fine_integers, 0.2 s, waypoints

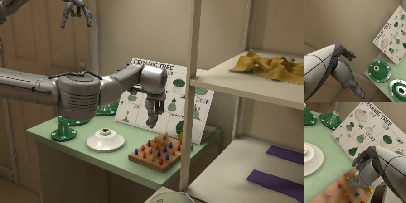R 778 -248 111, -1 0 -100, 68 73 0, 39, tips 14 21 134, 26 77 136, 6 76 135, -10 44 72. L 697 238 409, 0 0 -100, -100 0 0, 104, tips 9 10 133, 26 -112 135, 6 -113 135, -11 -44 72. Base. Camera 86 -1229 655, 54 76 -36, 82 -57 2
77761,-24837,11096,-11472,-29174,-39,3865,1379,2150,13416,2573,7681,13563,634,7589,13534,-1045,4372,7189,69697,23823,40915,22207,-22204,-29,10370,875,1007,13303,2581,-11240,13487,649,-11257,13531,-1054,-4365,7169,0,0,0

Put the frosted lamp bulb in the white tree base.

80561,-25126,10059,-10669,-29560,7,3161,1379,2400,13366,2522,7281,13512,634,7342,13487,-1046,4371,7137,69713,23807,40907,22201,-22204,-15,10370,876,998,13307,2588,-11245,13485,649,-11257,13531,-1056,-4365,7158,21,-16,1
